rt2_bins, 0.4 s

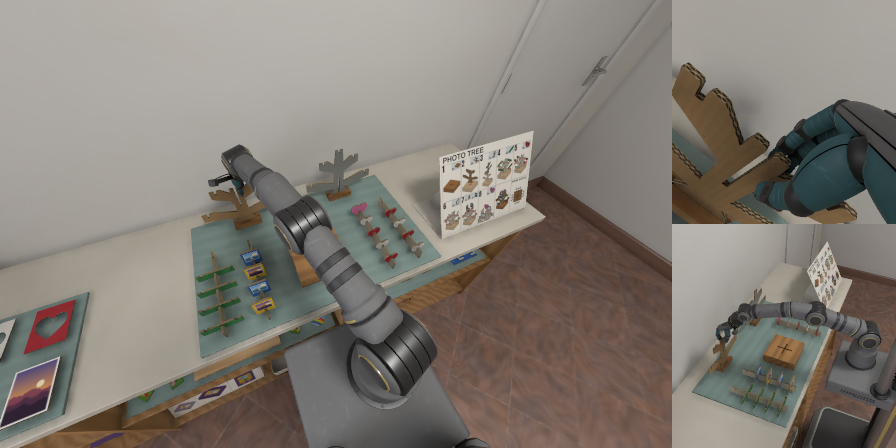R 700 184 172, 0 9 -100, 100 0 0, 17, tips 13 24 105, 18 54 105, 3 54 105. Base. Head -23 51. Camera 10 129 745, 58 -25 -78, -39 -92 0

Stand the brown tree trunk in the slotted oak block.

0 128 128 128 128 128 128 230 128 133 128 128 124 128 128 123 129 128 128 128 128 128
